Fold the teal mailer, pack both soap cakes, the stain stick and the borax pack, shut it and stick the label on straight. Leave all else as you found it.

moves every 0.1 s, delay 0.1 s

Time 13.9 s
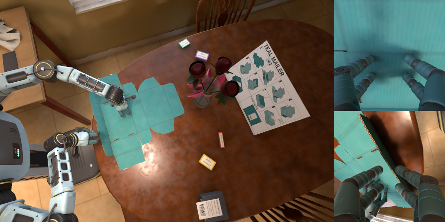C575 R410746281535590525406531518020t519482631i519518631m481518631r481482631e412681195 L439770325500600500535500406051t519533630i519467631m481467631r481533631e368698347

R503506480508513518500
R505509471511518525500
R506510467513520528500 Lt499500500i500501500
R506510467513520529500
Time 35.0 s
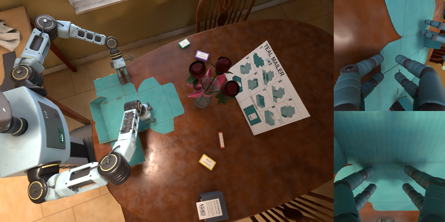C575 R478768315527596510466500594050t518467631i519533631m481533631r481467631e455680242 L440766367525565429523424439019t519518631i519483631m481482631r481518631e356699405

R500509498
Rt501500501 Li500499500
Lm500499501
Li500497500m500498501
Li500497501
Ri500500501 L501501497i500496501m500497502
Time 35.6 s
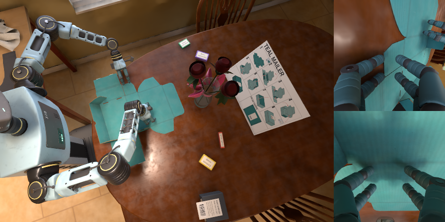C575 R478768315527596510466500594050t519467631i519533631m481533631r481467631e455680242 L440768367526566429523425438018t519518631i519484630m481484630r481518631e357699404

L502501493
L503501490i500496502m500496502
L503501488i500495502
L503499491499499499500m500495501
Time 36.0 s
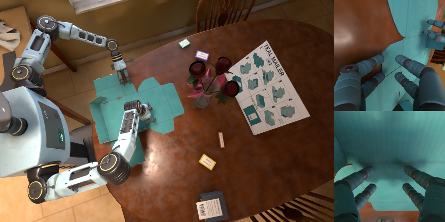C575 R478768315527596510466500594050t519467631i519533631m481533631r481467631e455680242 L441768366526566429523425438018t519518631i519484631m481484631r481518631e357699404

L502497494497499499500m500495501
Ri500501502 L501495495495500498500i500496501m500496501
Rt501500501 L501493497494500498500i500497501
L501491497494500498500
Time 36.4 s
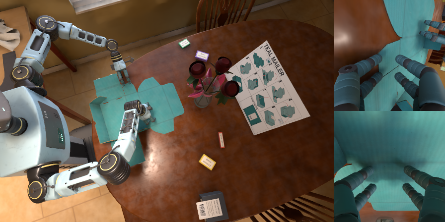C575 R478768315527596510466500594050t519466631i519532631m481533631r481467631e455680242 L441767365527563428522423441023t519518631i519479632m481479632r481518631e357700404

L500489497495500498500i500501500m500502500
Ri500502501 L501488496495500498500i500503499m500504499
Rt500500501 L501486494i500505499m500505499
L503484492m500506499
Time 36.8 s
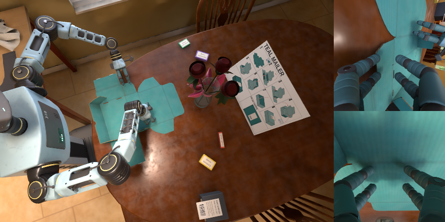C575 R478768315527596510465500594050t519467631i519532631m481533631r481467631e455680242 L441763365529559424521419445025t519518631i519477632m481477632r481518631e356700405

L504481489i500506498m500507499
L505481485i500507498m500507499
Ri500503501 L507480481i500507498m500507499
L509481476i500503499m500506499
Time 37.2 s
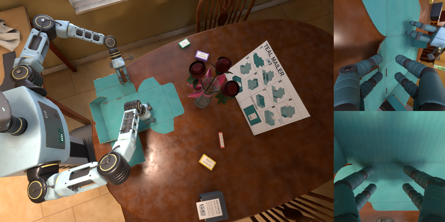C575 R478768315527596510466500594050t518467631i519532631m481533631r481467631e455680242 L442757363529558424520419445020t519518631i519482631m481481631r481518631e355699405

L510483471i500499500m500503500
Ri500503500 L512486468i500497501e512496499
Rt501500500 L512490466500500500500i500495502m500497501e514494499
L513496464502500501500i500493503m500496502
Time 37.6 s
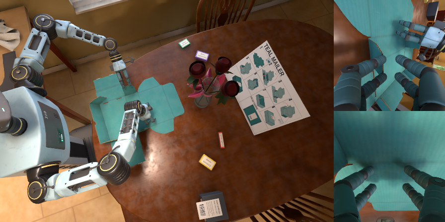C575 R478768315527596510466500594050t518468631i519533631m481533631r481467631e455680242 L445751353528558424520419445014t519518631i519488629m481488629r481518631e358696405

L513502463503500501500i500492503m500494502
L513508463505500502500i500490504m500492503
L513514465507500503500i500489504m500491503
Rt501499501 L512520468508500503500i500488504m500490503
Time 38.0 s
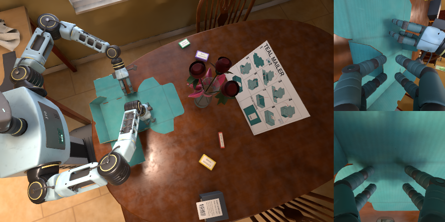C575 R478768315527596510466500594050t519468631i519534631m481533631r481467631e455680242 L449752342528562426521421442017t519518631i519485630m481488630r481518631e363696404

L511523471510500503500i500497500
Rt501499501i500502501 L508526475509500503500i500501499m500499500
L506527481m500502499
L504523487i500502499
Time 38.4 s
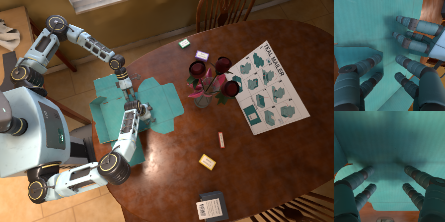C575 R478768315527596510465500594050t519468631i519533631m481533631r481467631e455680242 L452760333525570433524428435023t519518631i519479632m481480632r481518631e373695401

Rt501498501 L503514493i500502500m500502499
L499497502i500502500
Ri500502502e501505501 L495476515e485488506
Rt500498501 L490463527i500501500e472483510
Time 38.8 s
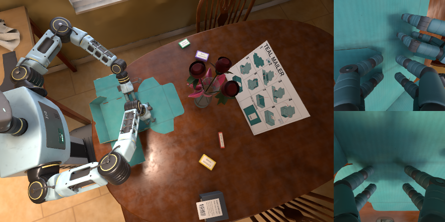C575 R478768315527596510465500594050t519467631i519533631m481533631r481467631e455680242 L453763332525571434524429434020t519518631i519482631m481482631r481518631e376696400

L486462537
Ri500502501 L484469541
L484474543i500499500
L497483544
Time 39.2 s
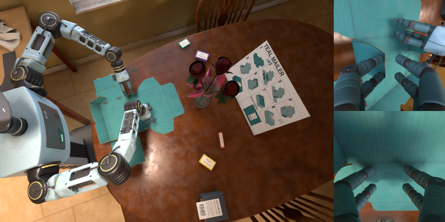C575 R478768315527596510466500594050t518467631i519533631m481533631r481467631e455680242 L448752344525571434524429434019t519518631i519483631m481482631r481518631e366692403

L519495548498501500500
L539506551497501500500
L550512553496500499500e545511488
L553516552497500498500e552516482
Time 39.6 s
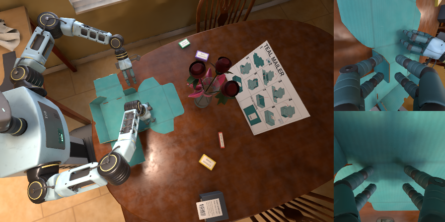C575 R478768315527596510466500594050t518467631i519533631m481533631r481467631e455680242 L454750360525569432524428435020t519518631i519482631m481482631r481518631e365693403

L553521550497500498500e557528473
Ri500503501 L544527539498499498500e553536471
L528534521e538537475
L514535506
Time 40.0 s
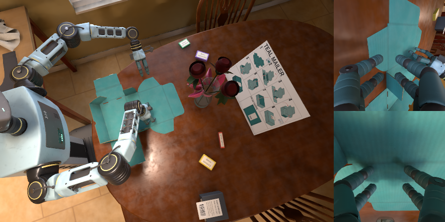C575 R478768315527596510466500594050t518467631i519533631m481533631r481467631e455680242 L471756376525566429522425438020t519518631i519482631m481482631r481518631e383700396

Rt501498501 L505528499
L502521498
L501517498
L501514498500500500500
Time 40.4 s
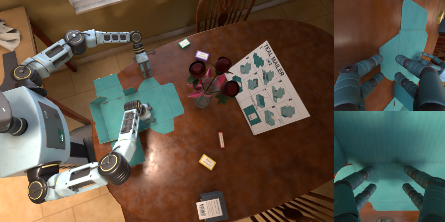C575 R478768315527596510466500594050t519467631i519533631m481533631r481467631e455680242 L473765376526565429523424439020t519518631i519482631m481482631r481518631e389708391

Ri500503500
hold
hold
Lm500499501
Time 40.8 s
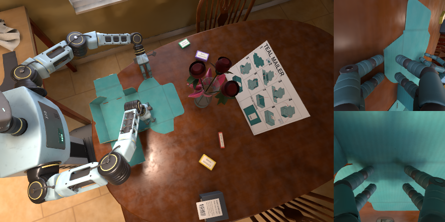C575 R478768315527596510466500594050t519467631i519533631m481533631r481467631e455680242 L473768376527565429522424439019t519518631i519483631m481483630r481518631e390710390

Ri500503501
Lm500498501
L502501495i500498501
Rt501498500 L504501491m500497501
L505501488i500497501
L505501489
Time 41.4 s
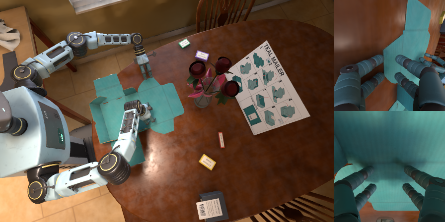C575 R478768315527596509466500594050t519467631i519533631m481533631r481467631e455680242 L473768375526565429522424439019t519518631i519483631m481484631r481518631e390710390

L503498492499500500500m500496501
L502496495498500499500i500497501
Ri500504501 L501494496496500499500
L501493497496500499500
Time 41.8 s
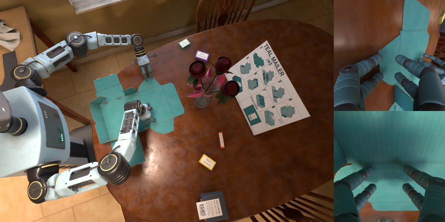C575 R478768315527596510465500594050t519466631i519532631m481533631r481467631e455680242 L474767374527565429523424439021t519518631i519481631m481481631r481518631e390710390

Rt500499501 L501491497496500499500
L501489497496500499500i500503500m500502500
L501487496i500504499m500504499
L502485494498500499500i500505499m500505499
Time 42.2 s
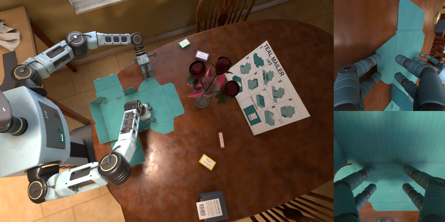C575 R478768315527596510466500594050t519467631i519533631m481533631r481467631e455680242 L474765373527562426522422442024t519518631i519478632m481477632r481518631e390710390

Rt501499502 L503484491i500506499m500506499
Ri500505502 L504482488i500506498m500506498
L505481484i500507498m500507498
L506482482i500507498m500507498
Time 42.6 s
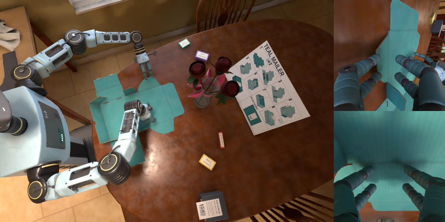C575 R478768315527596509466500594050t519467631i519533631m481533631r481467631e455680242 L475760372528561426521421443023t519518631i519479632m481478632r481518631e388708392

Ri500505501 L506488484i500506499m500506499
R497508498t500499500 L503493490m500504500
R483495498 L499491501501500501500
R466483497 L495490512505500502500i500499500m500500501
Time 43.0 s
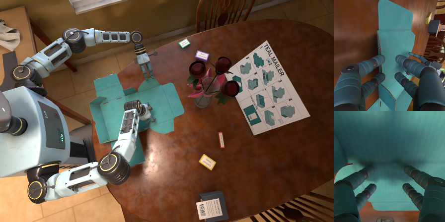C575 R478768315527596510466500594050t519467632i519533632m481533631r481467631e455680242 L476755368528561426521421443016t519518631i519486630m481486630r481518631e388706392

R447479492e494474495 L491499521508500503500i500497501m500498501
R435483487t500500499i500499499e493474497 L488515524509500503500i500496501m500496501
R429492482t500501499i500497499e493479501 L490532519508500502500
R429499481e493485505 L495541511506500502500
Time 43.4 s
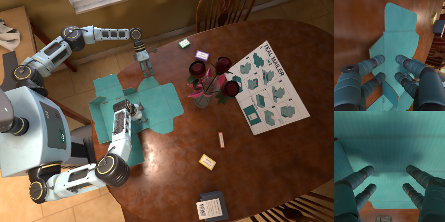C575 R464763313528596511466500594054t519466632i519537632m481533631r481467631e453673241 L474755374526567430523425438018t519518631i519484631m481485631r481518631e387704394

R432507481e494491511 L498532505
R437514481e494498517 L499518501
R455518486i500499500
R475519491
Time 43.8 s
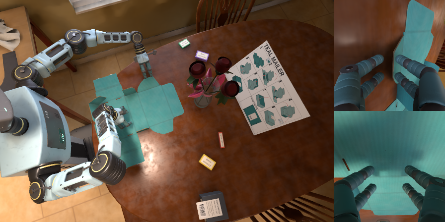C575 R442765307528595511466500594051t519467631i519534631m481533631r481467631e451669244 L473766377525570433525429434019t519518631i519482631m481482631r481518631e388707392

R491515496
hold
hold
hold
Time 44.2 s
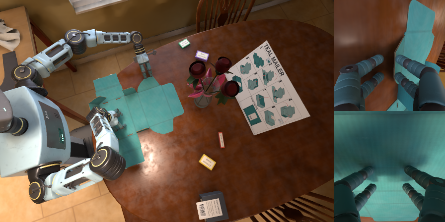C575 R436768306528596510466500594051t518467631i519533631m481533631r481467631e451670246 L473766377525571434525429434020t519518631i519482631m481482631r481518631e389708392

R499506498500499500500 L499501487500501500500
Rt501500501 L499501475500501499500
L497499467499501496500
L494494466496501491500
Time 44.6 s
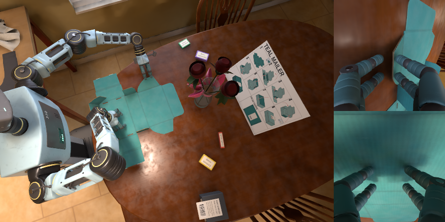C575 R436768306527596510465500594051t518467630i519533631m481533631r481467631e451670246 L473767374524571434524429434020t519518631i519482631m481482631r481518631e388708392

L491490469493502485500
Rt501500501 L488486472491502479500
Ri500499501 L487486475489503477500
L486488477487504477500
